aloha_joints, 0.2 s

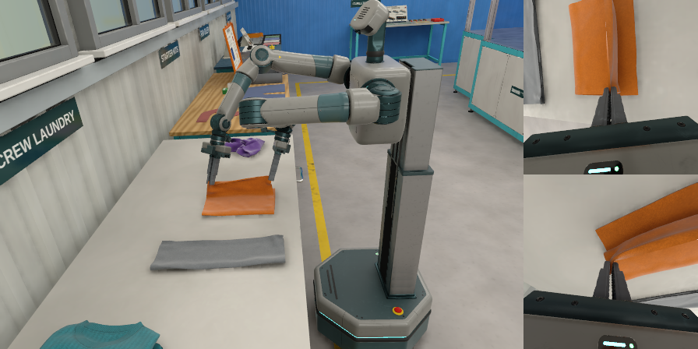R joints 106 1 -145 76 134 -21 168, 735 43 885, 23 35 -91, -85 53 -1, 6. L joints 91 4 -114 118 72 -94 121, 470 27 886, 29 32 -90, 10 -95 -31, 3. Torso joints 738. Base. Camera 400 1448 1632, 7 -89 -46, -100 -4 -6
[1.589, 0.063, -1.987, 2.065, 1.260, -1.636, 2.106, 0.02, 1.844, 0.020, -2.523, 1.333, 2.346, -0.373, 2.933, 0.05, 0.738, 0.000, 0.000, 0.000]

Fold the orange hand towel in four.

[1.581, 0.052, -1.994, 2.052, 1.257, -1.639, 2.109, 0.00, 1.836, 0.025, -2.525, 1.335, 2.342, -0.360, 2.932, 0.05, 0.739, 0.000, 0.000, 0.000]
